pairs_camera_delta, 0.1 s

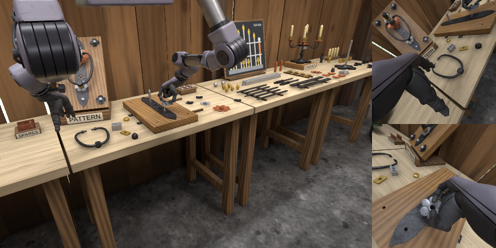R -96 -106 1200, -11 98 17, -82 -19 54, 8, tips 15 29 109, 22 60 110, 5 45 63, -12 43 55, -28 40 51. L -439 -11 863, 2 90 43, 6 43 -90, 96, tips 15 12 123, 26 -105 124, 5 -106 125, -16 -106 122, -40 -102 103. Base. Camera 1323, -3 -90 -43

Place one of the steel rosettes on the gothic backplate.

R: position x=-14 y=+10 z=+2 rotation rx=+0.1 ry=+5.3 rz=+2.5 grip=-8 thumb thumb_x=+4 thumb_y=+13 thumb_z=-6 index index_x=-1 index_y=-12 index_z=-7 middle middle_x=+0 middle_y=+0 middle_z=+0 ring ring_x=+0 ring_y=+0 ring_z=+0 little little_x=+0 little_y=+0 little_z=+0 | L: position x=+0 y=+0 z=+0 rotation rx=+0.1 ry=+0.0 rz=-0.1 | base forward=+0 left=+0 turn_left=+0.0
